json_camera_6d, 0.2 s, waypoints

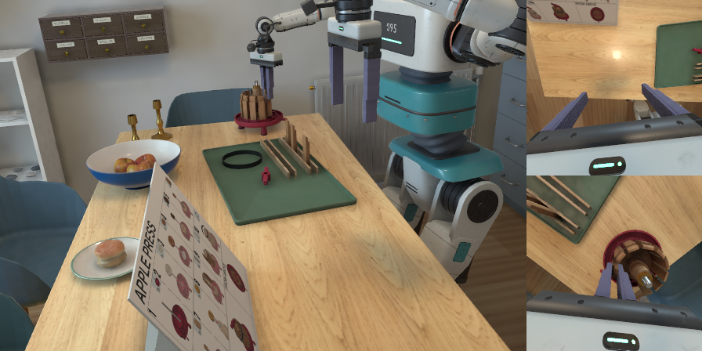R 18 -306 1947, 6 92 40, -70 -25 67, 12. L 176 -136 1000, 6 92 40, -30 -36 88, 128. Base. Camera 640, -6 -92 -40
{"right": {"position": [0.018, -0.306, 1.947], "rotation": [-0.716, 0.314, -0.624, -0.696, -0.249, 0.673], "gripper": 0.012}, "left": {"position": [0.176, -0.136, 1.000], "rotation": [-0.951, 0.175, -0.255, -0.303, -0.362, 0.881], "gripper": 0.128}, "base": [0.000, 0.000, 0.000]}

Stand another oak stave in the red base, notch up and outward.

{"right": {"position": [0.020, -0.298, 1.949], "rotation": [-0.721, 0.320, -0.615, -0.690, -0.251, 0.679], "gripper": 0.000}, "left": {"position": [0.176, -0.136, 1.000], "rotation": [-0.951, 0.175, -0.255, -0.303, -0.363, 0.881], "gripper": 0.128}, "base": [0.000, 0.000, 0.000]}
